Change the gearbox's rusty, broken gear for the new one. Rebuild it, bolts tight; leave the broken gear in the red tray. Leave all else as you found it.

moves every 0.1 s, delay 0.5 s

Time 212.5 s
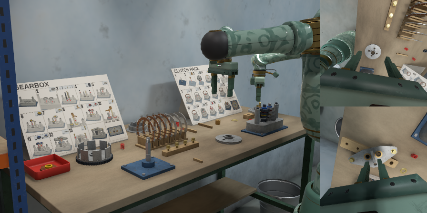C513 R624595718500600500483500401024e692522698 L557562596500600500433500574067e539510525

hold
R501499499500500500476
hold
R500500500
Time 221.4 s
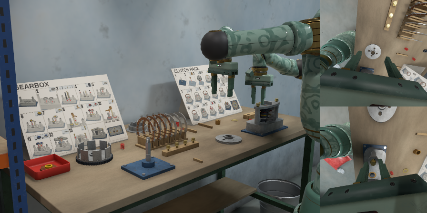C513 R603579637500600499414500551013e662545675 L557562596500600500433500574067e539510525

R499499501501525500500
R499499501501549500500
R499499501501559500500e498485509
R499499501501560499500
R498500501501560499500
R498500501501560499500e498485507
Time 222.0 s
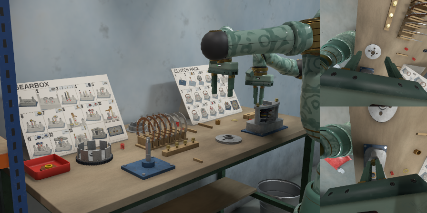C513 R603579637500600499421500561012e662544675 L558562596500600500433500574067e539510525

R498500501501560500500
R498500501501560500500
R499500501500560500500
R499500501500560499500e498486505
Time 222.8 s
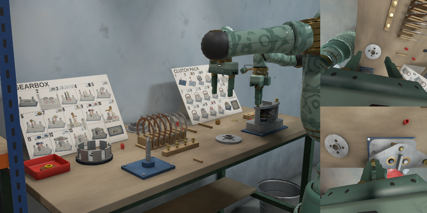C513 R603579637500600500573500568012e660531682 L558562596500600500433500574067e539510525

R500500501500560499500
R500500501500560499500
R500500501500560499500
R500500500500560498500e496486500
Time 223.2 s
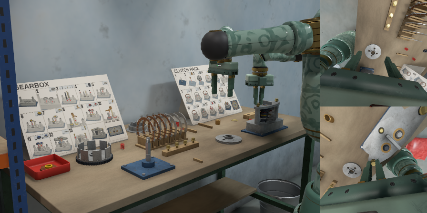C513 R603579637500600500597500476012e659525683 L557562596500600500433500574067e539510525

R500500500500560498500
R501500500500560499500
R501500499500559499500
R501500499500559498500
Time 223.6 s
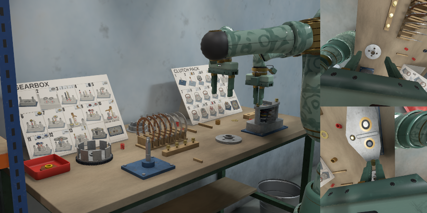C513 R603579637499600500553500415012e658518684 L557562596500600500433500574067e539510525

R501500499500559498500e496487498
R501500498500555499500
R501500498500535500500
hold
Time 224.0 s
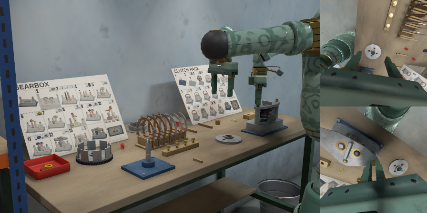C513 R603579637500600500469500405012e657511685 L557562596500600500433500574067e539510525

hold
hold
R500500498500500500510
hold
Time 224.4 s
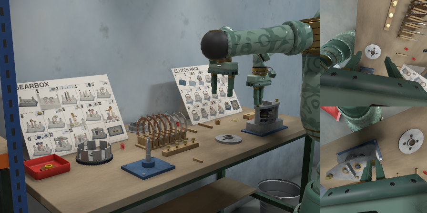C513 R603579638500600500413500451012e655506684 L557562596500600500433500574067e539510525

hold
hold
R501500500500486500500
R501500500500463500500
R500499500500447501500
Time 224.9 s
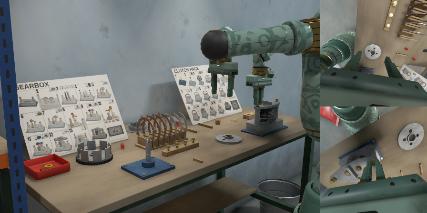C513 R603579637500600500412500452022e655506684 L557562596500600500433500574067e539510525

R500499500500442501500
R501500500500441501500e504518501
R500500501500441501500
R500500501500441501500
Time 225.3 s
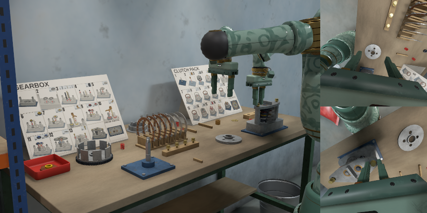C513 R603579637500600500427500432022e655507684 L557562596500600500433500574067e539510525

R500499500500441501500
R501500499500441501500e503517498
R501500500500441501500
R500500500500441501500
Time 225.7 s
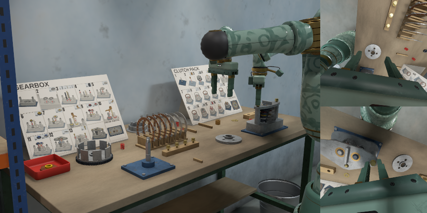C513 R603579637500600500493500400022e657514684 L557562596500600500433500574067e539510525

R500499500501441501500e502515497
R500499500501441501500
R501500500500441501500
R501500500500441501500
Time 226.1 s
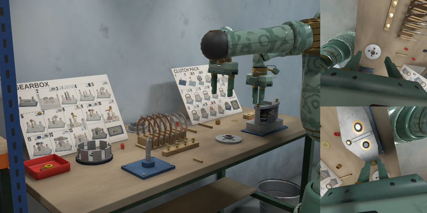C513 R603579637500600500572500431022e659521684 L557562596500600500433500574067e539510525

R500500500500441501500e502517495
R500500500500441501500
R500500500500442501500
R501499500500442501500e502515493
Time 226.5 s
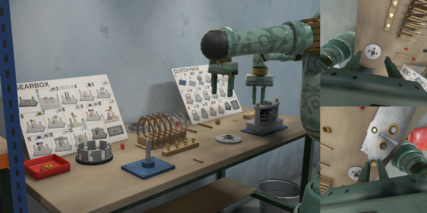C513 R603579637500600500598500522022e660527683 L557562596500600500433500574067e539510525

R501499499500441501500
R500500499500441501500
R500500500500441501500e502516492
R501500501500441501500
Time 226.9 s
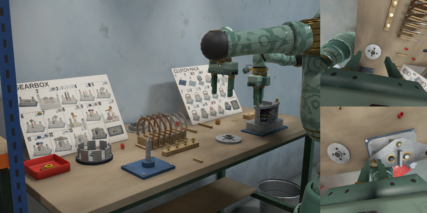C513 R603579637500600500555500583022e661533681 L557562596500600500433500574067e539510525

R501500500500441501500
R500500499500454501478e501512491
R500500499500477500500
hold
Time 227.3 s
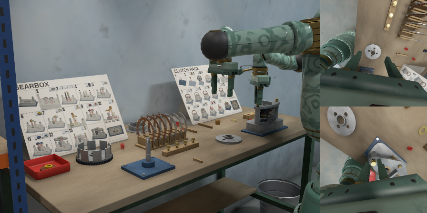C513 R603579637500600500462500592022e662540678 L557562596500600500433500574067e539510525

hold
R500500501500514500500
R500500501501537500500
R500500501501553500500e498487508
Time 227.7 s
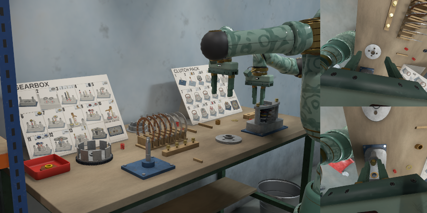C513 R603579637500600499414500551012e662545675 L557562596500600500433500574067e539510525

R500500501500559499500
R500500501500560499500
R500500501501560499500e497485507
R500500501501560499500
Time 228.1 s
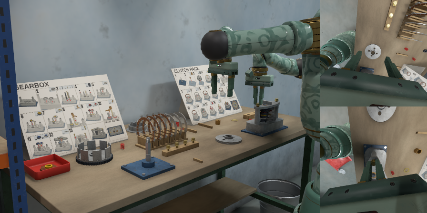C513 R603579637500600499422500563012e662543676 L557562596500600500433500574067e539510525

R500500501500560499500
R500500501500560499500
R500500501501560499500e496485504
R500500501501560499500
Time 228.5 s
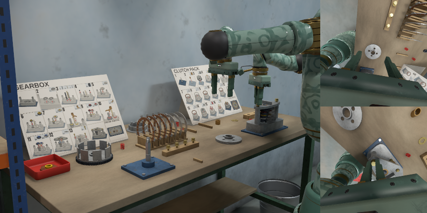C513 R603579637499600500507500600012e661537679 L558562596500600500433500574067e539510525

R500500501500560499500
R500500501500560499500
R500500501500560498500e497486503
R500500501500560498500
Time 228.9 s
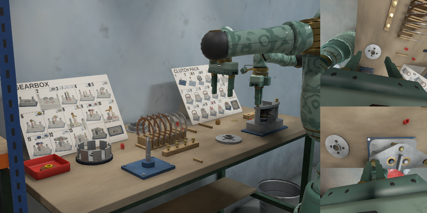C513 R603579637499600500581500559012e660530682 L557562596500600500433500574067e539510525

R500500501500560499500
R500500501501560499500
R500500501501560498500
R500501501500559498500e497487501
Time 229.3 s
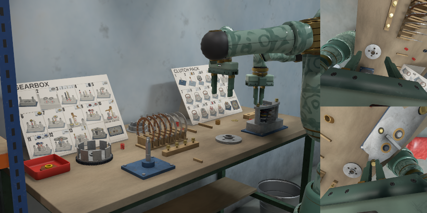C513 R603579637500600500597500476012e659524684 L557562596500600500433500574067e539510525

R500501501500560499500
R500501500500560499500
R500501500500560499500
R500501500500560499500e497487499
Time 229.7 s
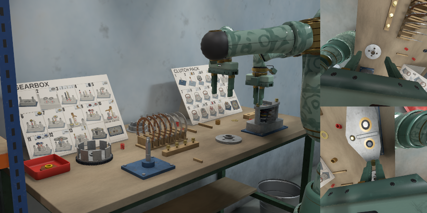C513 R603579637500600500553500415012e657517684 L557562596500600500433500574067e539510525

R500501500500560499500
R500501500500547499500
R500501500500523499500
hold
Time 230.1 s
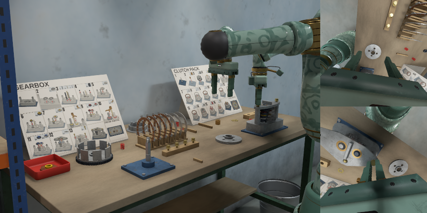C513 R603579637500600500459500409012e656510685 L558562596500600500433500574067e539510525

hold
R500501500500500500510
hold
hold
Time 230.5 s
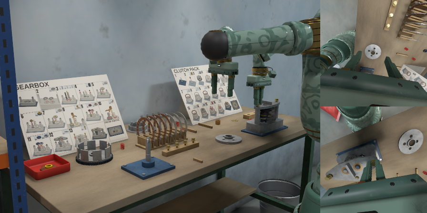C513 R603579637500600500413500450012e655506684 L557562596500600500433500574067e539510525

hold
R501499499500496500500
R501499499500476501500
R500499500500454501500
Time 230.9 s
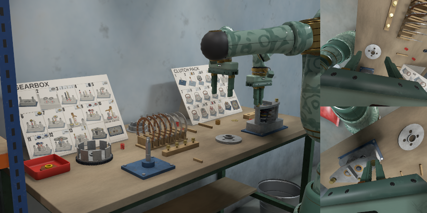C513 R603580638500600500413500452022e655506684 L557562596500600500433500574067e539510525

R500500501500443501500e504517501
R500500500500441501500
R501500500500441501500
R500500500500441501500
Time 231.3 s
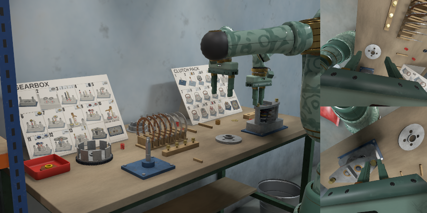C513 R603579637500600499420500440022e656507684 L557562596500600500433500574067e539510525

R500500500500441501500e503517499
R500499500500441501500
R501499500500441501500
R501500500500441501500
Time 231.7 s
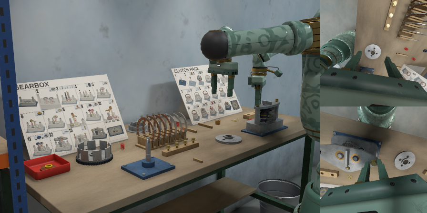C513 R603579637500600500493500400022e657513684 L557562596500600500433500574067e539510525

R501500499500441501500e503517497
R500499499500441501500
R500500500500441501500
R500500500500441502500
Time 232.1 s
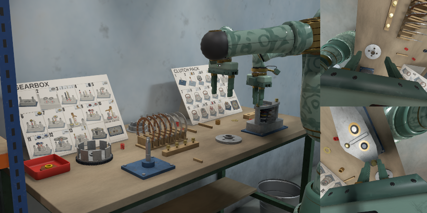C513 R603579637500600500564499423022e658520684 L557562596500600500433500574067e539510525

R500500500500441502500e503517496
R500499500500441501500
R500500500500441501500
R500500500500442501500e503515494
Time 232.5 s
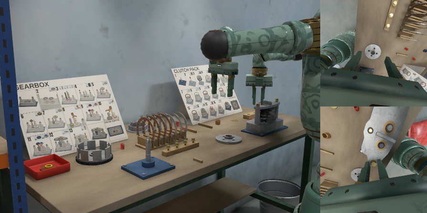C513 R603579637501600500599499511022e659526683 L557562596500600500433500574067e539510525

R501500499500441501500
R501499499500441501500
R501500500500441501500e503516492
R500500500500441501500
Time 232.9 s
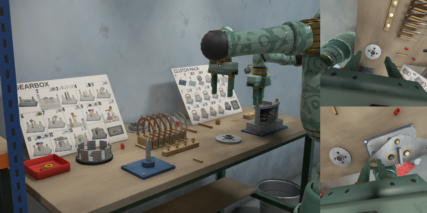C513 R603579637500600500564500577022e660532681 L557562596500600500433500574067e539510525

R500500500500441501500
R501500500500445501478e502516491
R501500500500466501500
R500500500500488500500
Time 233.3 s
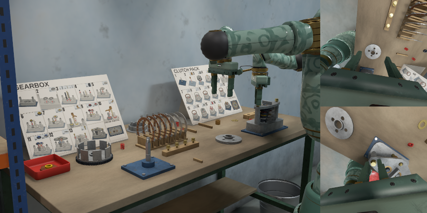C513 R603579637500600500483500598022e662539678 L557562596500600500433500574067e539510525

R500500500500498500500
R500500500500504500500
R500500500500525500500
R500500500501547500500
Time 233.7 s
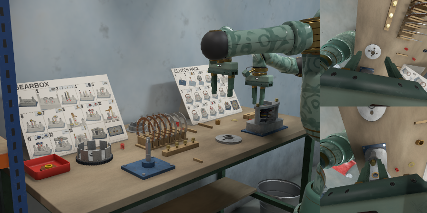C513 R603579637500600500415500553012e662545675 L557562596500600500433500574067e539510525

R500500500501557499500e498486508
R499500501500559499500
R499500501500559499500
R499500501501559499500
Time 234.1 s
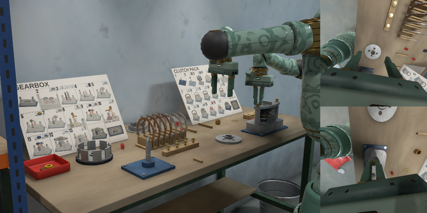C513 R603579637500600499417500556012e662544676 L557562596500600500433500574067e539510525

R499500501501559499500e497486506
R499500501501560499500
R499500501501560499500
R499500501500559499500
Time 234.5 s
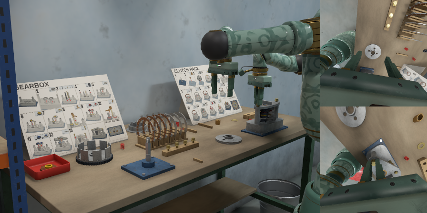C513 R603579637500600500486500599012e661537679 L558562596500600500433500574067e539510525

R499500501501559499500e498487504
R500500501501559499500
R500500501501559499500
R500500501501560499500
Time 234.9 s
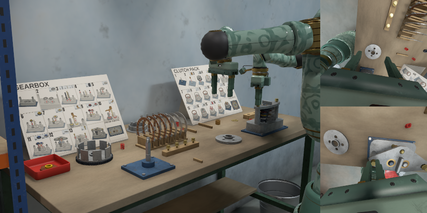C513 R603579637500600500574500567012e660531682 L558562596500600500433500574067e539510525

R500500501500560499500e497486502
R500500501500559499500
R500500501500559499500
R500500501500559498500
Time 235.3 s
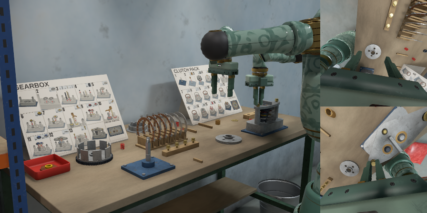C513 R603579637500600500600500497012e659525683 L557562596500600500433500574067e539510525

R500500501500559498500e496486500
R501501501500559499500
R501501500501559499500
R501501500500560498500
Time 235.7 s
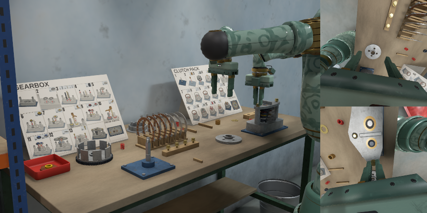C513 R603579637500600500553500415012e658518684 L557562596500600500433500574067e539510525

R501501500500560499500
R501501500500555499500e497488499
R500501500500535499500
hold
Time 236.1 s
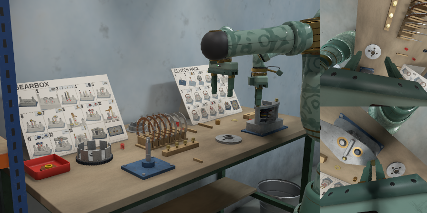C513 R603579637499600500480499402012e657512685 L557562596500600500433500574067e539510525

hold
hold
R500501500500500500510
hold
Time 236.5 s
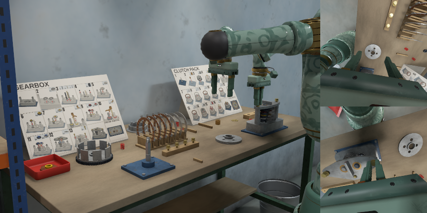C513 R603580638500600500413500450012e655506684 L557562596500600500433500574067e539510525

hold
hold
R501499499500486500500
R501499499500463501500
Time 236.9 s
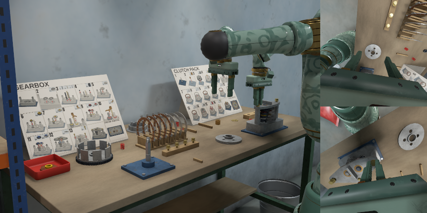C513 R603580638500600500412500452021e655506684 L557562596500600500433500574067e539510525

R500499500500447501500
R500499500500442501500e504517501
R500500500500441501500
R501500500500441501500
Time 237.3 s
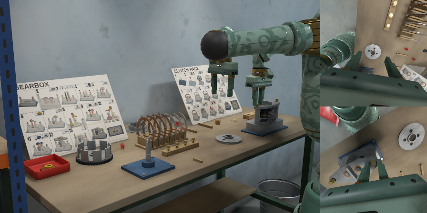C513 R603580637500600500416500446022e655507684 L557562596500600500433500574067e539510525

R501500500500441501500
R500500500500441501500
R500500500500441501500e503517498
R500499500500441501500
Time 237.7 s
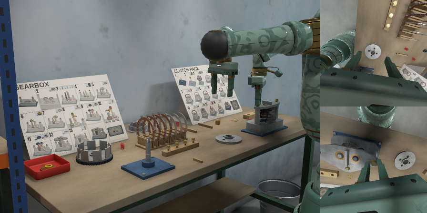C513 R603580637500600500483500402022e657513685 L557562596500600500433500574067e539510525

R500500500500441501500
R500500500501441501500
R501500499501441501500e503516497
R501499499500441501500
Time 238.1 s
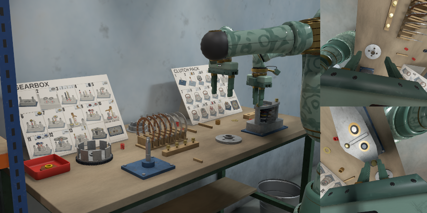C513 R603580637500600500564499423022e658519684 L557562596500600500433500574067e539510525

R500500500500441501500
R500500500500441501500
R501500500500442501500e503517495
R500499500500442501500
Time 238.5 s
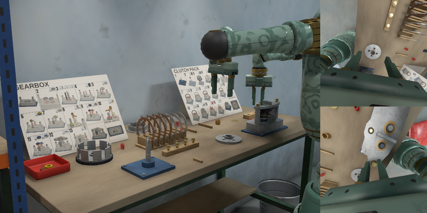C513 R603580637500600500599500511022e659525683 L557562596500600500433500574067e539510525

R500500500500441501500
R500499500500441501500e503515493
R501500499500441501500
R501500499500441501500
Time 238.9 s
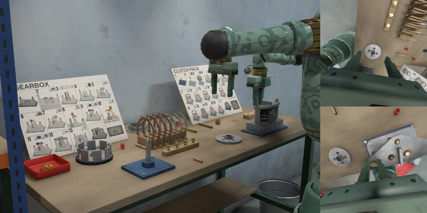C513 R603580637500600500564500577022e660532681 L557562596500600500433500574067e539510525

R501500500500441501500e502516492
R500499500500441501500
R500500500500454500478
R500500500500477500500
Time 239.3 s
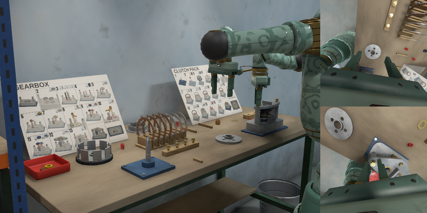C513 R603579637500600500483500599022e661538679 L557562596500600500433500574067e539510525

R500500501
hold
R500500501500514500500
R500500501500537500500e500493504
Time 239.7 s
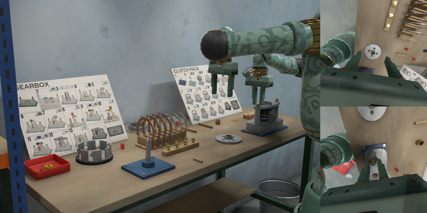C513 R603579637500600500417500556012e662544675 L557562596500600500433500574067e539510525

R500500501500554499500
R500500501501559499500
R500500501501560499500e497485508
R500500501500561499500
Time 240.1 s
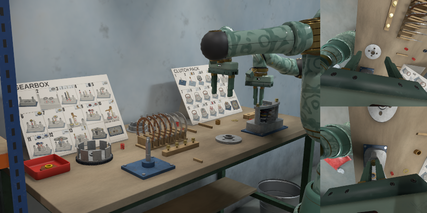C513 R603579637500600500418500557012e662544676 L557562596500600500433500574067e539510525

R500500501500561499500
R500500501500561499500
R500500501501560499500e497486505
R500500501501560499500
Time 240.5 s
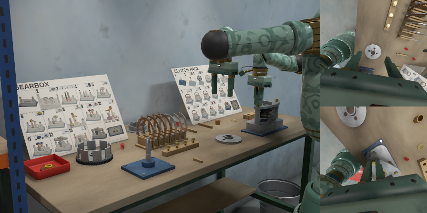C513 R603579637500600500484500599012e662538679 L557562596500600500433500574067e539510525

R500500501500561499500
R500500501500561499500
R500501501500560498500e497486503
R500501501500560498500
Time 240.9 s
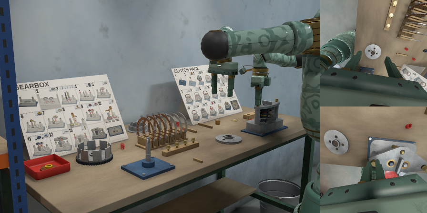C513 R603580637499600500573500568012e661532681 L557562596500600500433500574067e539510525

R500501501501560499500
R500501501501560499500
R500501501500560499500e497487502
R500501501500560499500
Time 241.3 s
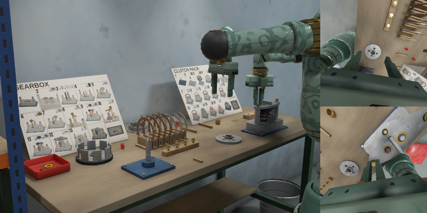C513 R603580637500600500599500487012e659526683 L557562596500600500433500574067e539510525

R500501501500560499500
R500501501500560498500
R500501501500560498500e497486500
R500501501500560499500
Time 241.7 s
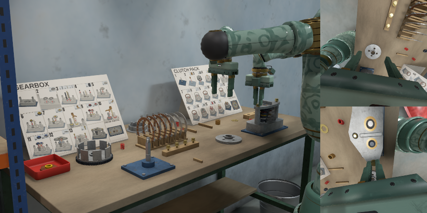C513 R603580637500600500554500416012e658519684 L557562596500600500433500574067e539510525

R500501500500560499500
R500501500500560499500
R500501500500547499500
R500501500500524499500
